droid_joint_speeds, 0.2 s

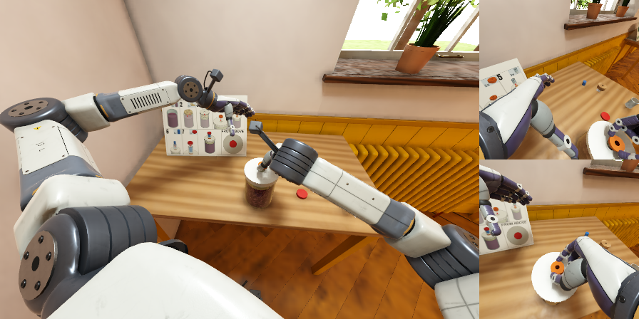R joints 71 1 -74 107 33 -89 106, 463 199 200, 2 51 -86, 100 -4 1, 14, tips 15 26 124, 15 66 125, 7 45 63, -10 43 56, -22 41 51. L joints 127 84 -123 108 106 -41 40, 543 331 260, 8 -63 -77, -99 -13 0, 96, tips 15 31 112, 21 -125 112, 4 -125 113, -12 -126 110, -29 -121 89. Torso joints 662. Base. Head 36 44. Camera 117 48 577, 58 42 -70, 58 -81 0

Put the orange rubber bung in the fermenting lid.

[-0.07, 0.01, -0.06, -0.02, -0.07, 0.07, 0.01, 1.00, 0.000, 0.000, 0.000, 0.000, 0.000, 0.000, 0.000, 0.000, 0.000, 0.000, 0.000, 0.000, 0.000, 0.000, 0.000, 0.00, 0.00, 0.00, 0.00, 0.00, 0.00, 0.00, 0.00, 0.000, 0.000, 0.000, 0.000, 0.000, 0.000, 0.000, 0.000, 0.000, 0.000, 0.000, 0.000, 0.000, 0.000, 0.000, 0.000, 0.000, 0.000, 0.00, 0.00, 0.00]
